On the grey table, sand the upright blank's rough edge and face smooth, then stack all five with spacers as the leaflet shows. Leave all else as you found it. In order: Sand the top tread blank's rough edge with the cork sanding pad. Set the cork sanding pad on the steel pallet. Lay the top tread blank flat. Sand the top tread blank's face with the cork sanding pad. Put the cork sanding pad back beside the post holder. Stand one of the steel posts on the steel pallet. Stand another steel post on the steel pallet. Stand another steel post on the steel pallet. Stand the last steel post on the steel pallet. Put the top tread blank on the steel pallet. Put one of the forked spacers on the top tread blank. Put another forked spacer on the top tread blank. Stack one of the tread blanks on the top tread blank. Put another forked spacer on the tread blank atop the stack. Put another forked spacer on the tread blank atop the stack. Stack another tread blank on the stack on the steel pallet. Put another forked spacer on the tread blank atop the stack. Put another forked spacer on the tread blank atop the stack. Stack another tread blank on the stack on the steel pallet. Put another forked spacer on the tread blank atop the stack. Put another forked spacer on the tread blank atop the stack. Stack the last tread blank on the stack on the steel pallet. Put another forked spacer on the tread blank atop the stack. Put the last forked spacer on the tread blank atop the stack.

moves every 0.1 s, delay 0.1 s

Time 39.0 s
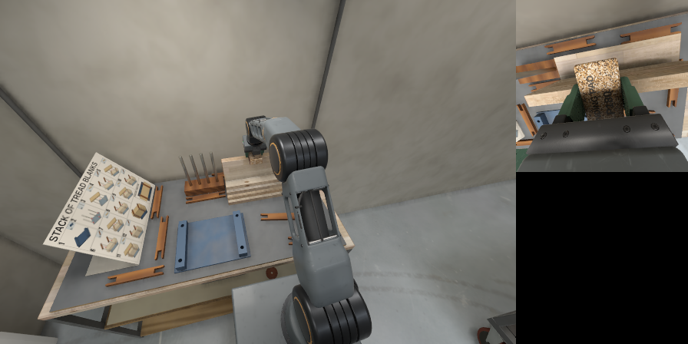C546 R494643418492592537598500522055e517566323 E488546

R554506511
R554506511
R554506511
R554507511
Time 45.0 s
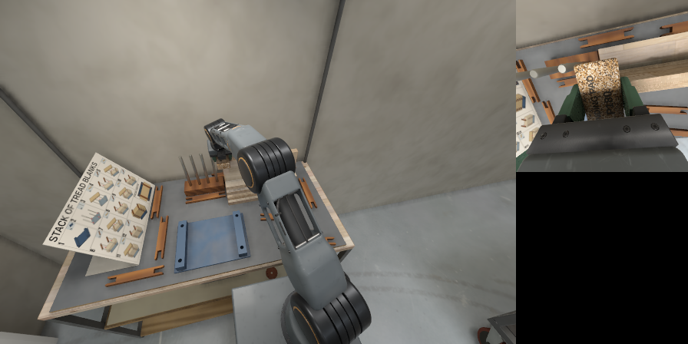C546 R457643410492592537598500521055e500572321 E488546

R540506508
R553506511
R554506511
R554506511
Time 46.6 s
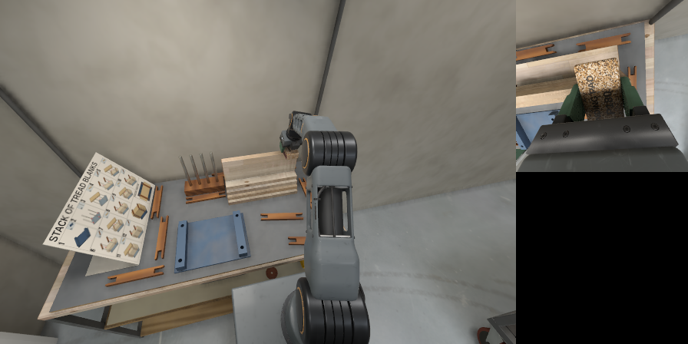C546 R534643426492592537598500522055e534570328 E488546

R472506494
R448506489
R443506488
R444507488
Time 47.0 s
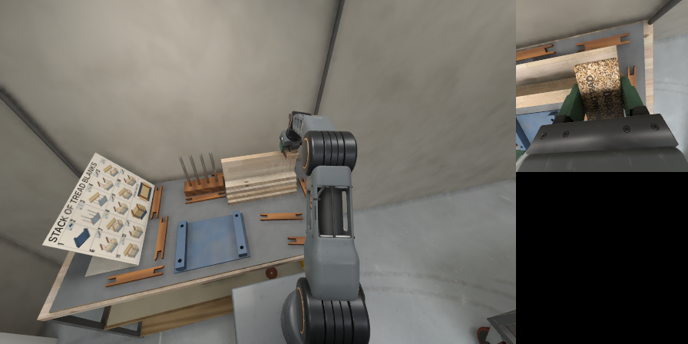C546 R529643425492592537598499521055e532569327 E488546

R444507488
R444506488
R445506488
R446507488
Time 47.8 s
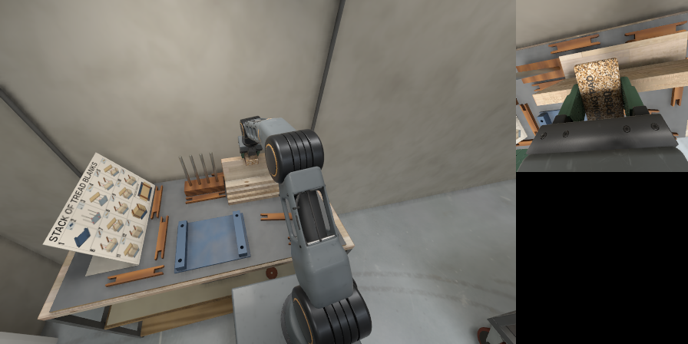C546 R484643415492592537598500521055e512567322 E488546

R445506488
R445506488
R452506490
R488506497
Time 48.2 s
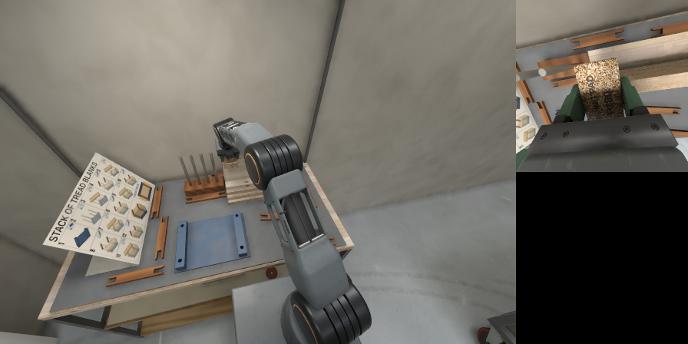C546 R462643411492593537598500521055e502570321 E488546

R528506506
R552506511
R557506512
R555506511
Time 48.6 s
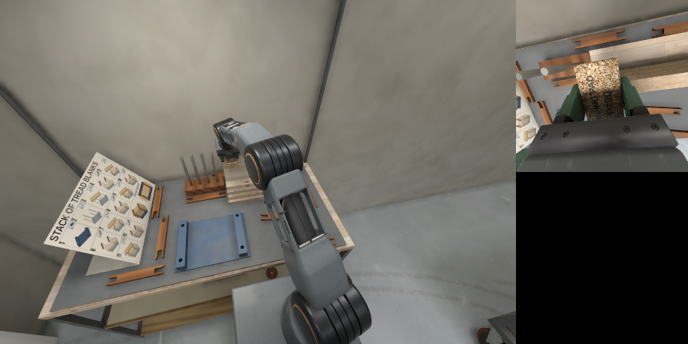C546 R467643412492592537598500522055e505569322 E488546

R556506512
R556506512
R555506512
R555506511
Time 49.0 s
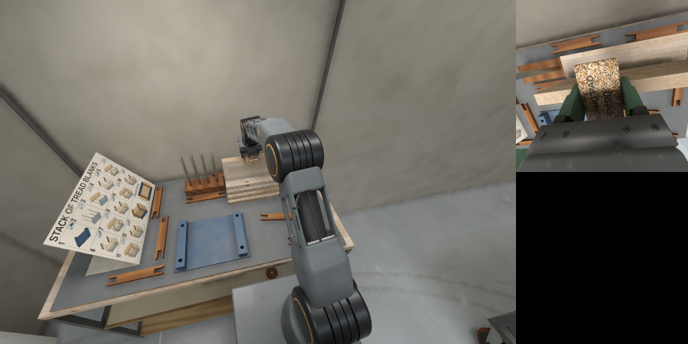C546 R489643417492592537598500522055e515566323 E488546

R556506511
R556506511
R555506511
R556506512
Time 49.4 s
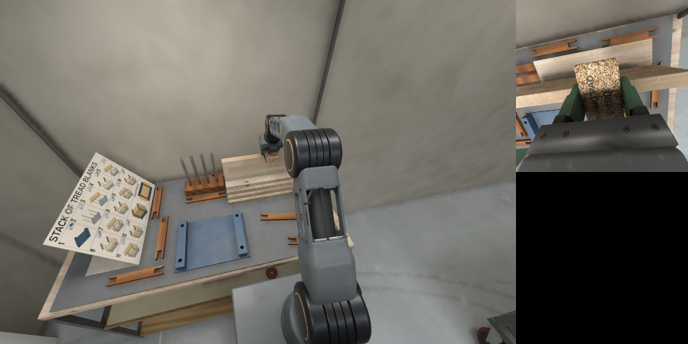C546 R512643421492592537598500522055e524566325 E488546

R556506512
R555506511
R548506510
R513506502
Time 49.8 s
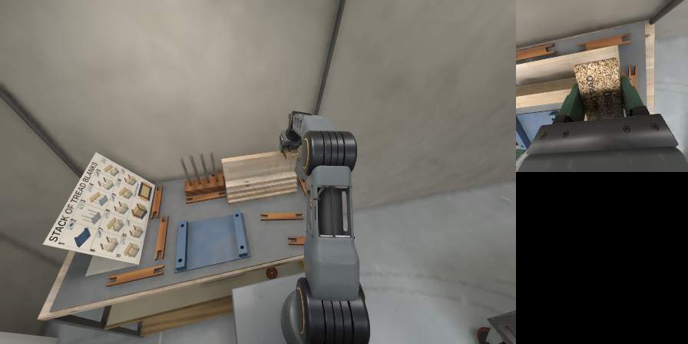C546 R534643426492592537598500522055e534570328 E488546

R474506494
R450506489
R445506489
R446506489
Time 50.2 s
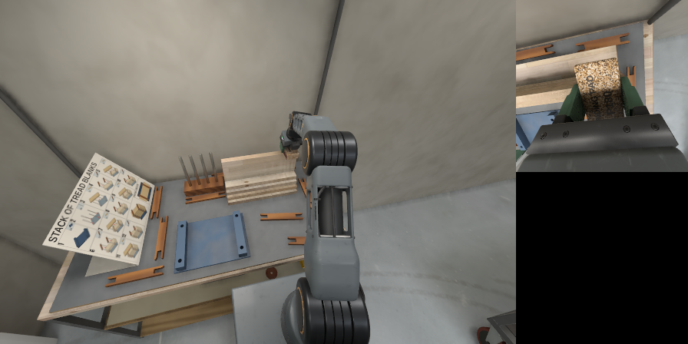C546 R529643425492592537598499521055e532569327 E488546

R446506488
R446506488
R447506489
R447506489
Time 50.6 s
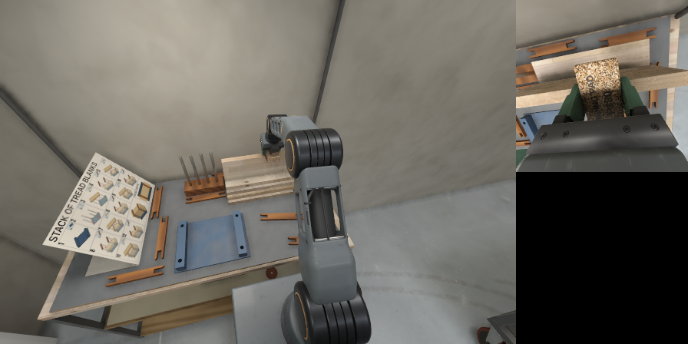C546 R507643420492592537598499521055e522566324 E488546

R447506489
R447506489
R447506488
R447507488
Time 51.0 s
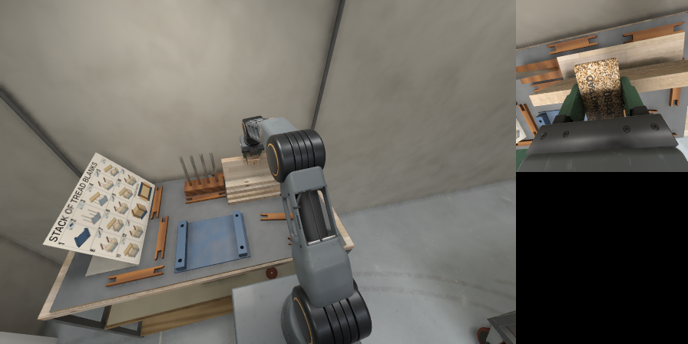C546 R486643416492592537598500521055e513567322 E488546

R447507489
R447507489
R450506489
R468506492
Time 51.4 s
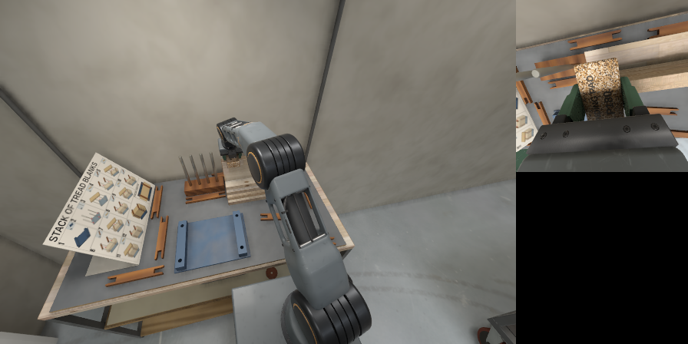C546 R464643411492592537598500521055e503570321 E488546

R487506497
hold
hold
R499497500
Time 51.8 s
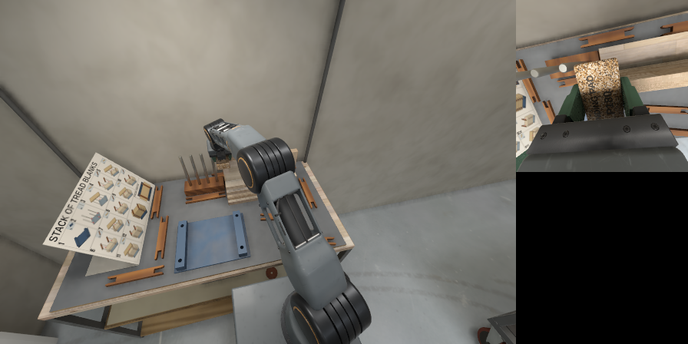C546 R456643410492592537598500521055e500572321 E488546

R499492498
R499485492
R501482481500501500500
R501487467500503500500
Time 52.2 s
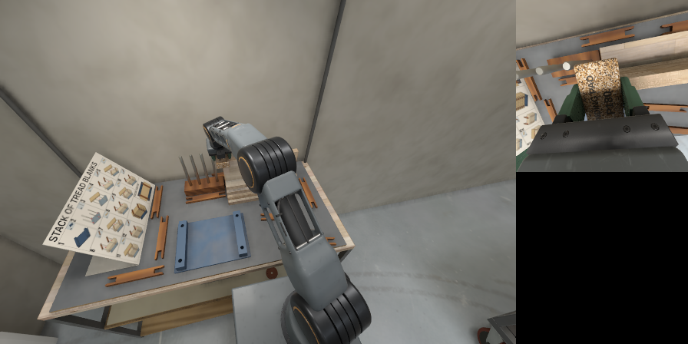C546 R457640408492593537598500521055e501570319 E488546

R500498456500505500500
R499514453500506500500
R498527456499507500500
R496537462499507500500
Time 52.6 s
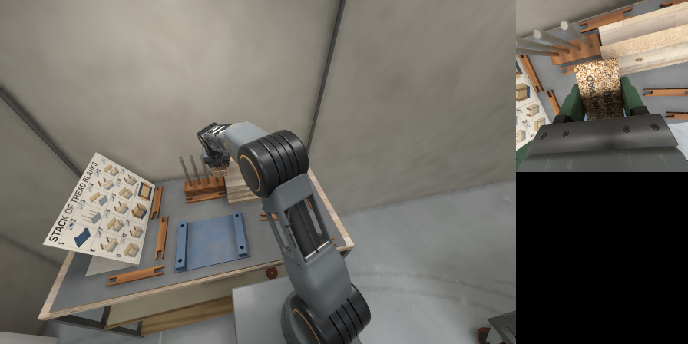C546 R456639392494592538599500515055e502559309 E488546

R495541467499507500500
R495544469499507500500
R495545471500507500500
R494545471500506500500
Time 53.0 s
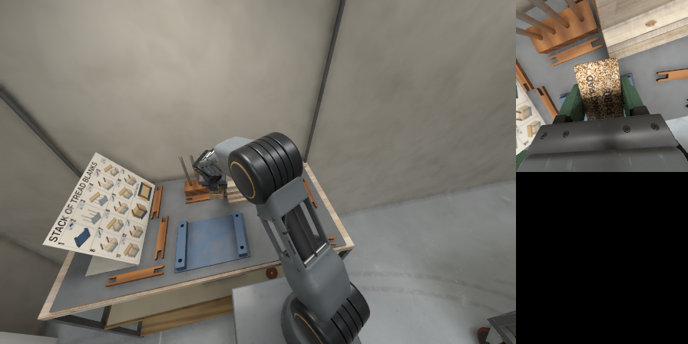C546 R455656377498593537600500505055e498559306 E488546

R494544471500506500500
R495544471500507500500
R496544470500507500500
R496542469499506500500
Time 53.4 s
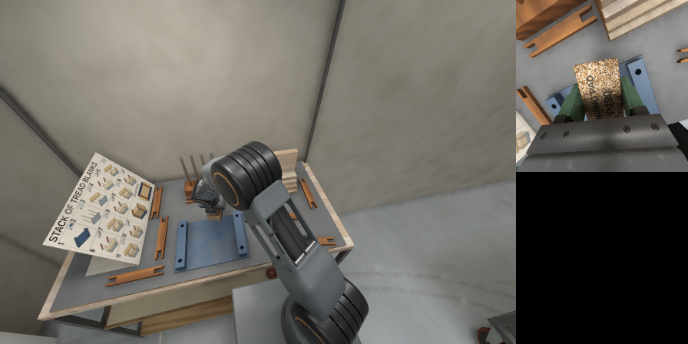C546 R452675364502593538600500495055e490565307 E488546

R496540471499505501500
R498533480500504501500
R499525489
R500518496
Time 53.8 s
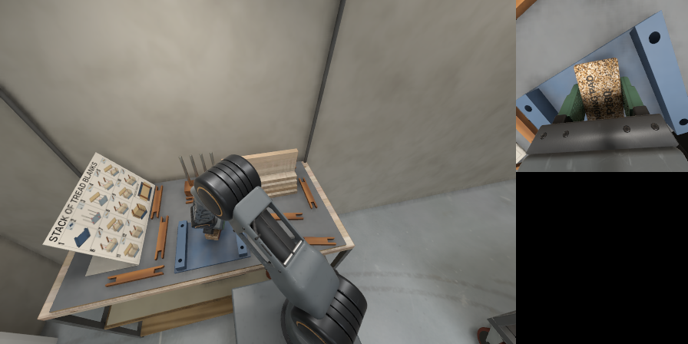C546 R451692353504593537599500488055e482573307 E488546

R500513499
R500506500
R500502500
hold
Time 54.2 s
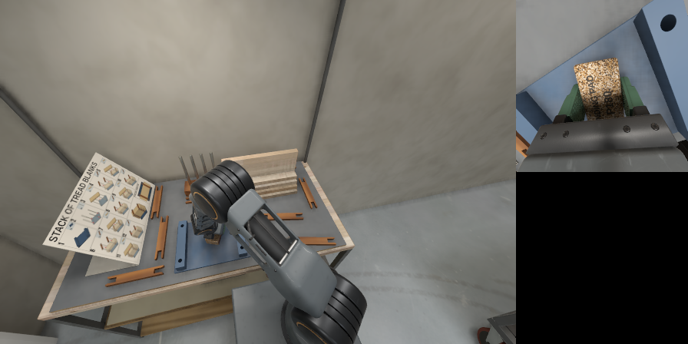C546 R450698352504593537599501487055e479577308 E488546

hold
R500500500500500500500
hold
hold
hold
R500500500500500500515
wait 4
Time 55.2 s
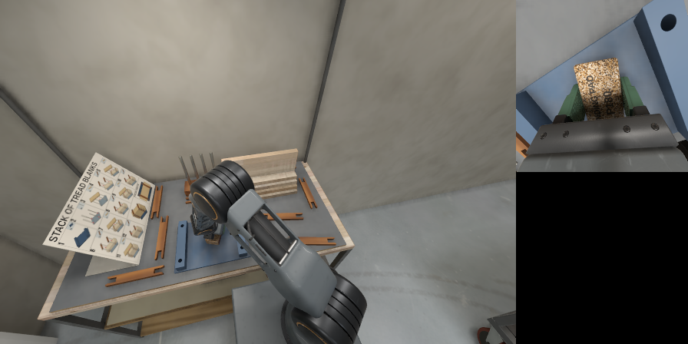C546 R450698352505593537599500487059e479577308 E488546

hold
hold
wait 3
R500493500
R500485501499500500500
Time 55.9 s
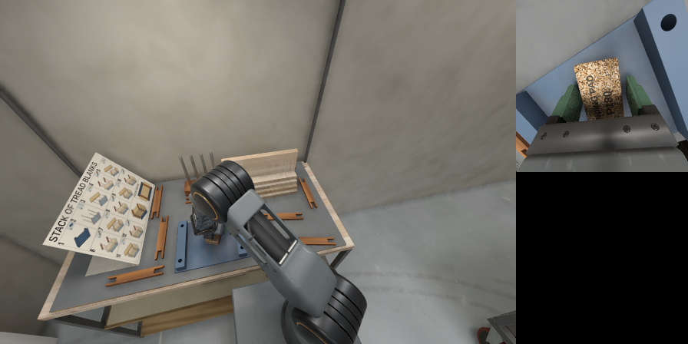C546 R450698352504593537599500487070e479577308 E488546

R502474503499498500500
R503467506499496499480
R506466512499491498500
R508471517498486498500
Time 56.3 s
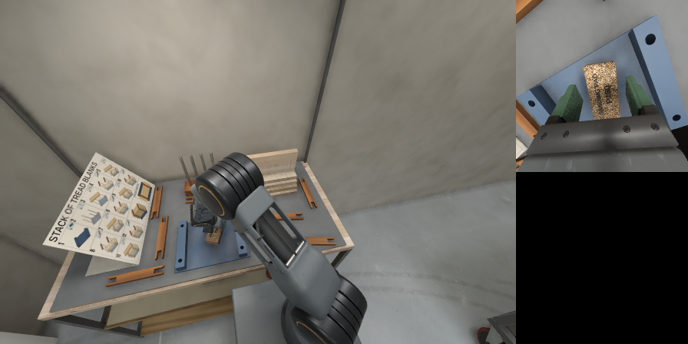C546 R451686354504593536600500492070e484570306 E488546

R510474520497484497500
R510476520497484497500
R509477520498484497500
R510477520498484497500
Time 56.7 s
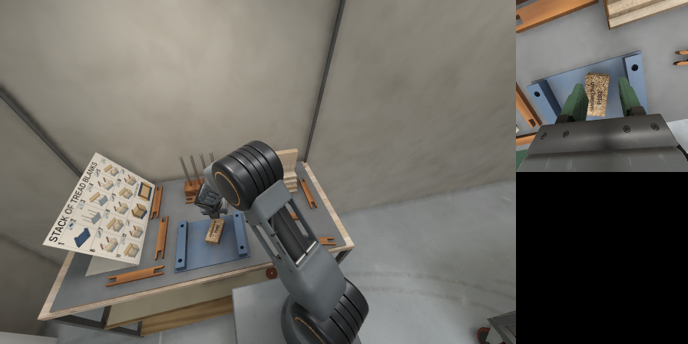C546 R455675362499594533599496514050e492564306 E488546

R511476521497483497500
R511476521497483497500
R511475522497482497500
R512473524497481496500
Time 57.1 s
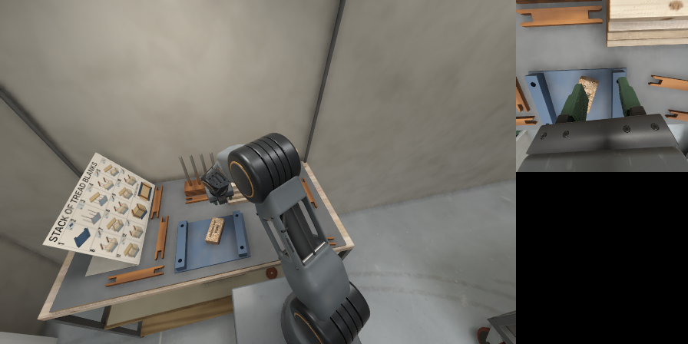C546 R460665371495596529592493538050e499560307 E488546

R515471526497480496500
R518470528497479496500
R521471531497477496500
R525474532496475496500
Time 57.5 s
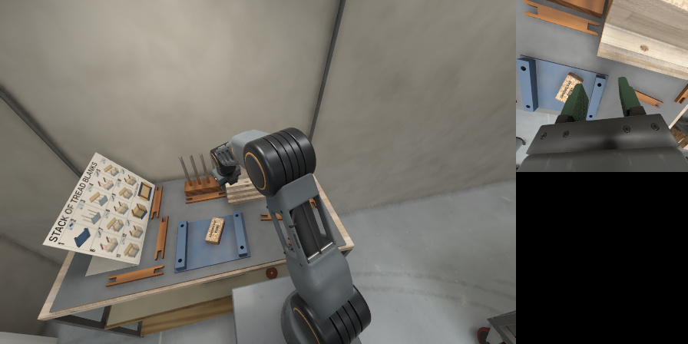C546 R467652382493597523576491564050e505558309 E488546

R529478533496473495500
R532481534496471495500
R533486534495470494500
R533490533495470494500
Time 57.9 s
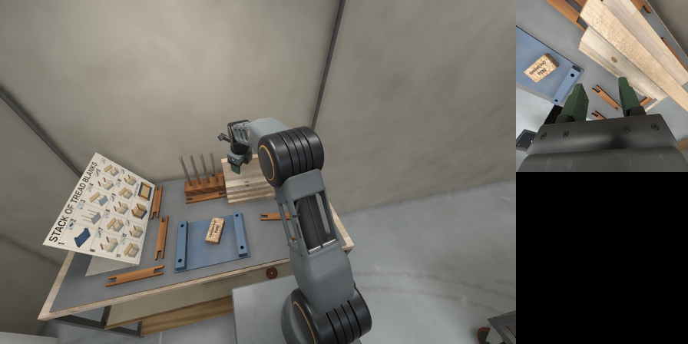C546 R479643396493599513544491589050e511561316 E488546

R533492533495470494500
R532493532496470495500
R531495531496471495500
R527498528496474495500
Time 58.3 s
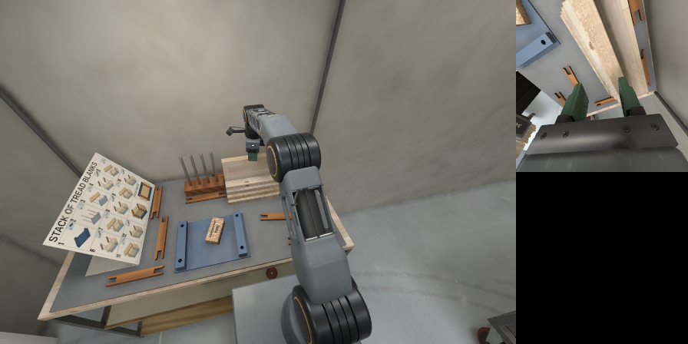C546 R493639410497600504501496600050e515571327 E488546

R518505518498483497500
R508511508499492499500
R502508502
hold
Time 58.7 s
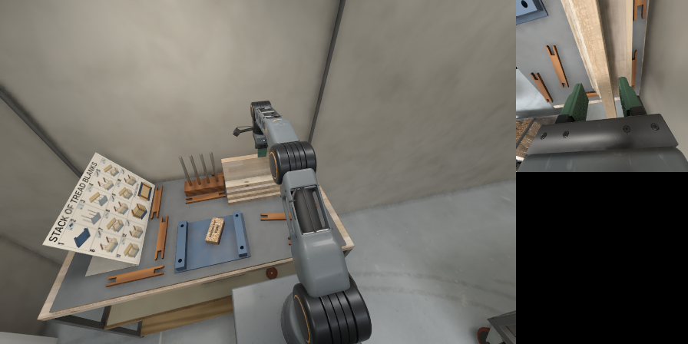C546 R499642416500600500480500598050e517582334 E488546

hold
R500500500
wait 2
R499506500500499500500
R498511501
R497518502
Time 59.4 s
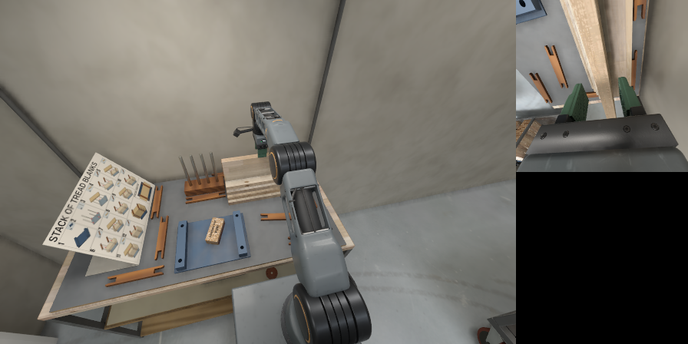C546 R499643417500600500479500598050e516583335 E488546

R497520502
R498519500
R500515500
R501508500
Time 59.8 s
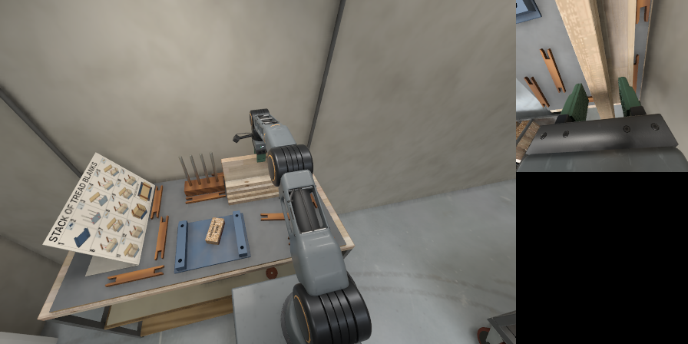C546 R498651417500600500479500598050e516586336 E488546

hold
R500499500
R500499500500500500460
R500500500500500500460
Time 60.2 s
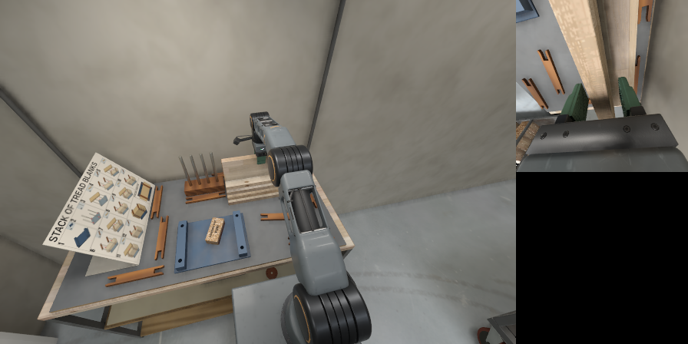C546 R498653417500600500479500598050e516587336 E488546

R500500500500500500460
hold
hold
hold
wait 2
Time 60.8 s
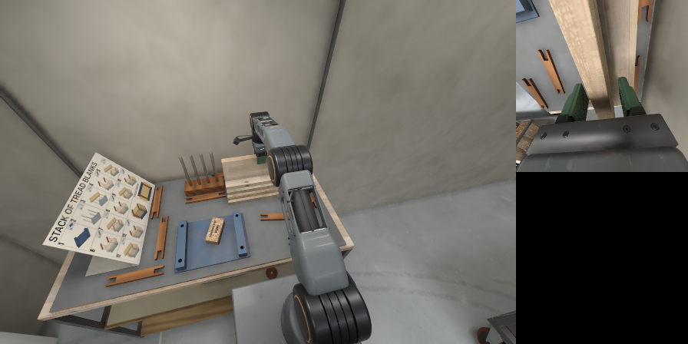C546 R498653417500600500479500598050e516587336 E488546

R500500500500500500460
R500500500500500500467
hold
hold
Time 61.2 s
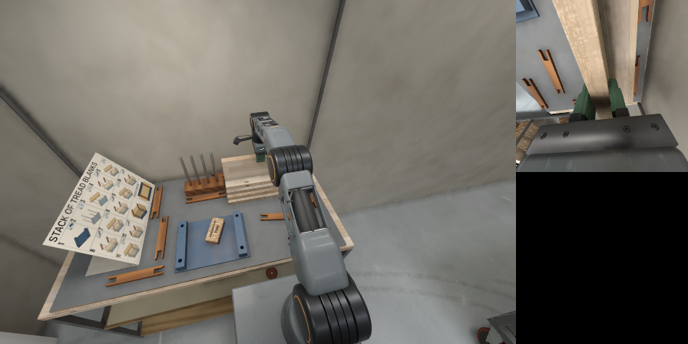C546 R498653417500600500479500598024e516587336 E488546

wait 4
R500494500
R500489500502500501500
R501487498507500502500
R502489494512500502500
R502492491516500503500
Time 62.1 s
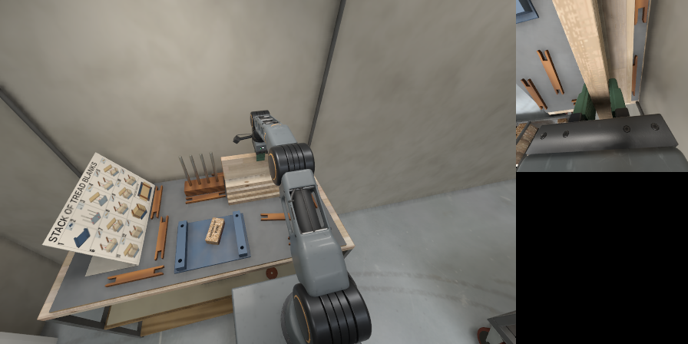C546 R498650417499600504479496598024e516582334 E488546

R501494490517500504500
R502494489517500504500
R503496490518500503500
R502499491518500503500
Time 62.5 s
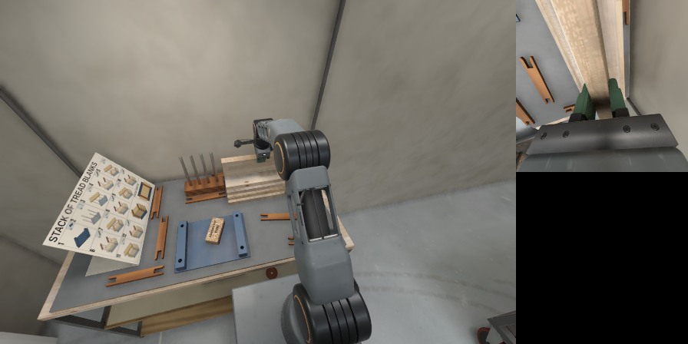C546 R499649413494596528480471594024e519567324 E488546

R501502491518500504500
R502503491518500504500
R502505491518500504500
R502507491518499504500
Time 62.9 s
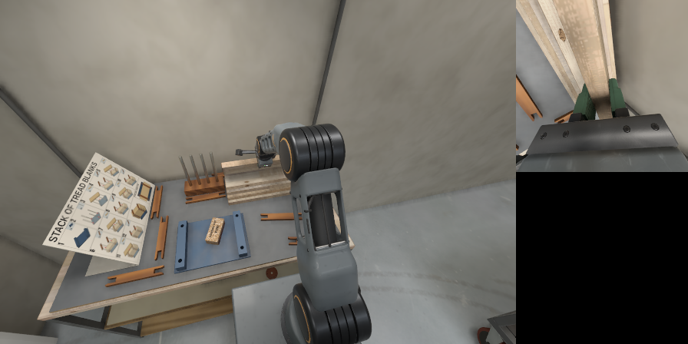C546 R500650409489584553482446582024e520559316 E488546

R502508492518500504500
R502509493518500504500
R502510493519500504500
R501513493519500504500
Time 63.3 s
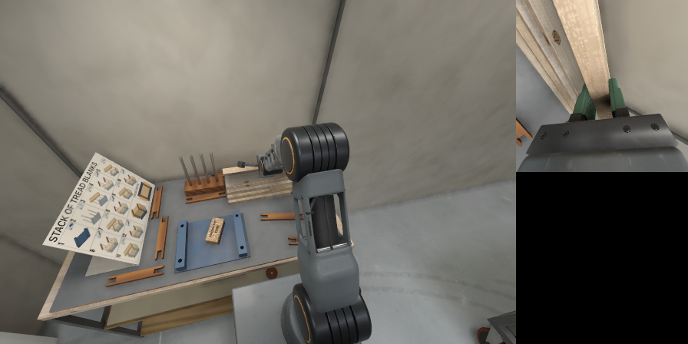C546 R501654406484567573486425565024e520558315 E488546

R501514494519500504500
R501515495518500504500
R502515495518500504500
R502516495519500504500
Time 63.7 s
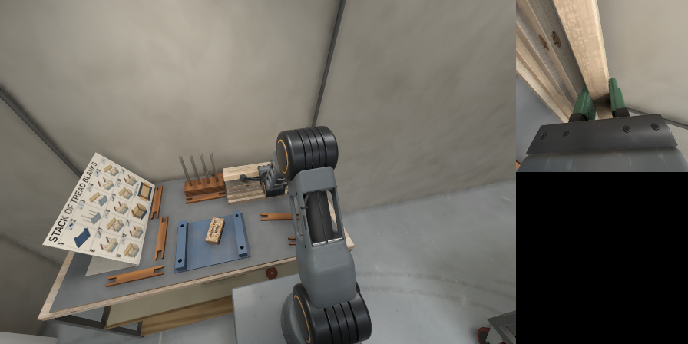C546 R501661404481544588490410543024e519564321 E488546

R501517496519500504500
R500517497519500504500
R500515497517500503500
R501511497513500503500
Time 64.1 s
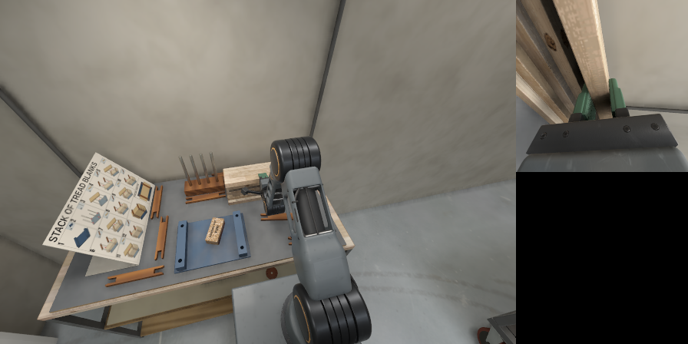C546 R501669402479518596496402518024e517578332 E488546

R501506498509500502500
R500502499
hold
hold
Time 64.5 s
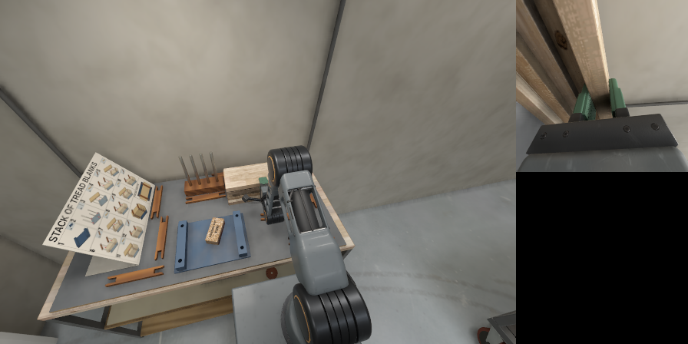C546 R502673401479506598498400506024e516587336 E488546

hold
hold
R500500502503500501500
R500502504504500502500
R500504503504500501500
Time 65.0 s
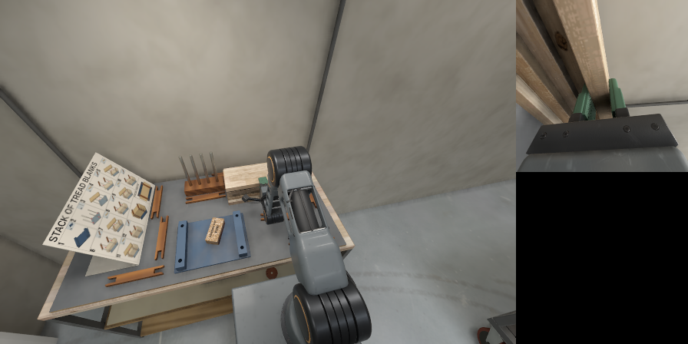C546 R501673402479505598499400505024e516588337 E488546

R500504501
hold
R500500500
hold
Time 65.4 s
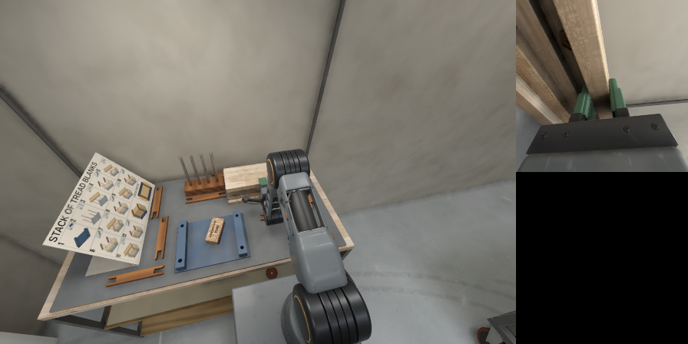C546 R501675403479502598499400502024e515591338 E488546

hold
R500500500500500501516
hold
hold
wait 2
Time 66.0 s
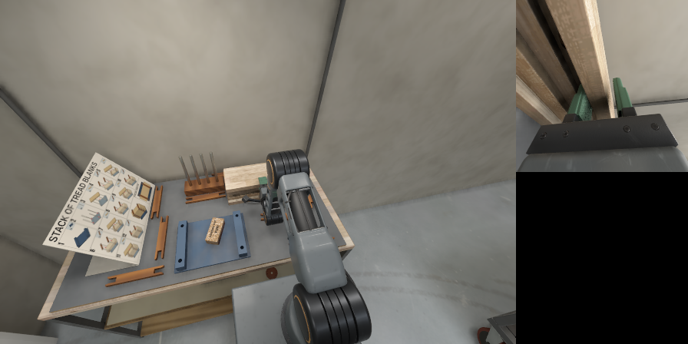C546 R501675403479502598500400502039e515592338 E488546

hold
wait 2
R502500492
R503500484499500500536
R502503478496499502500
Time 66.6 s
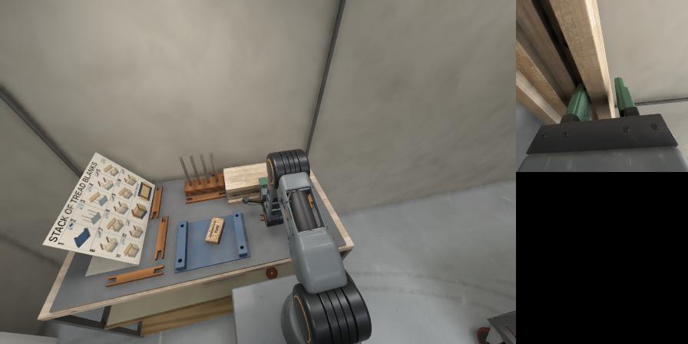C546 R502675401479502598500400502040e515591338 E488546

R499505475491498506500
R492506477485497513500
R485505481481496518500
R480504483478495520500
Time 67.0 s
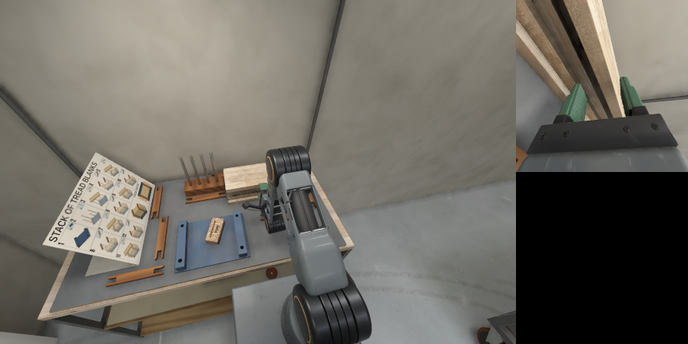C546 R500677391474515596513403518059e515587336 E488546

R479502484477496521500
R479499485477498520500
R478499484476499519500
R478499484475501518500
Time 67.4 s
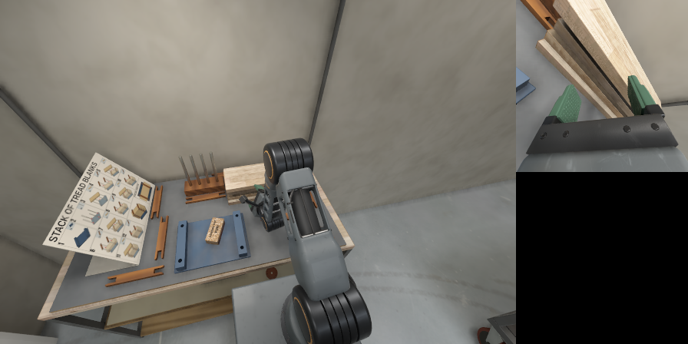C546 R491678384463536586538422549076e513578331 E488546

R479498484474502517500
R479498483473504515500
R479498482473506513500
R479499482472508510500
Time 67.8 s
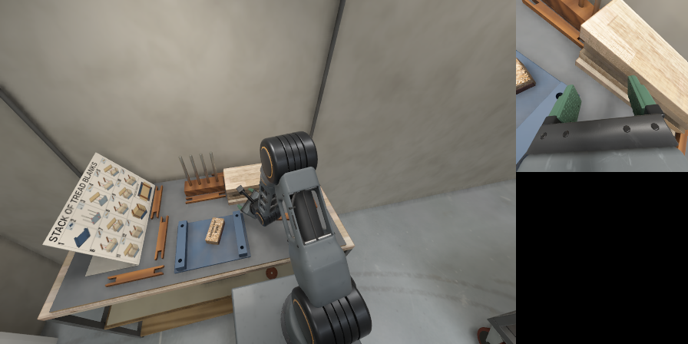C546 R482677377455556570556457571076e511569324 E488546

R480500482472510507500
R481502482472512504500
R482504482473514502500
R483505484477516499500
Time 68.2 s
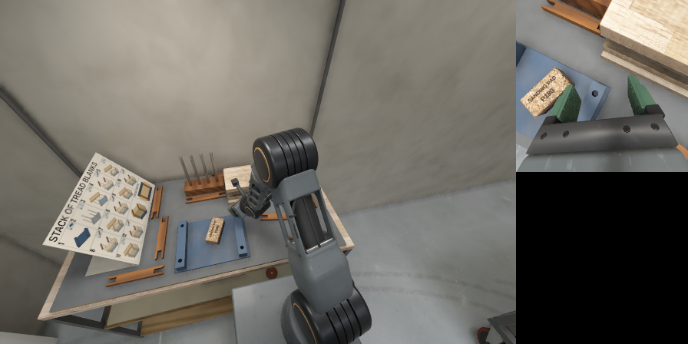C546 R473678369458576550570492571076e508562316 E488546

R484506484481516496500
R483508484483516495500
R481509484485518494500
R480509484487520493500
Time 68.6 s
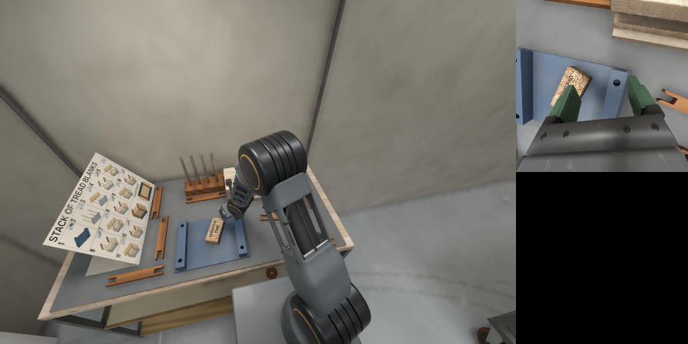C546 R466681363473590535585505552076e502561312 E488546

R481507485491520494500
R482505487496520494500
R481503489499522496500
R479501490501524497500
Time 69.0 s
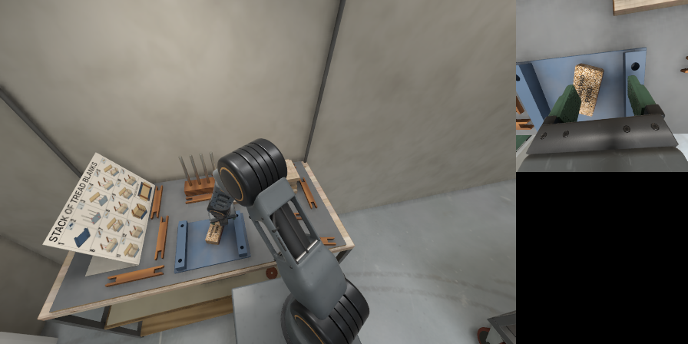C546 R458683357491595530597501524076e494564309 E488546

R480499492504524499500
R482499494506522500500
R489504496504515501500
R495511497502508500500
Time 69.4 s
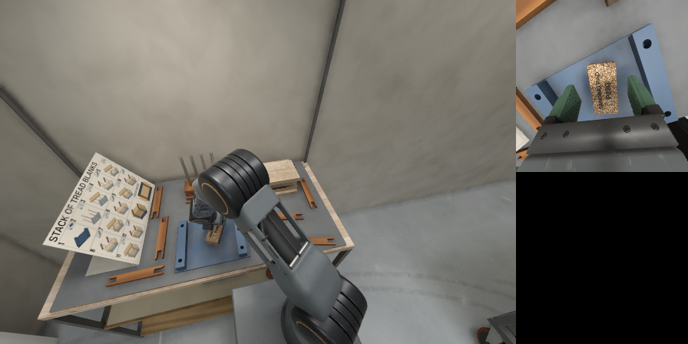C546 R450683353503593536600500491076e486567305 E488546

R499509499500503500500
R500504500
hold
hold
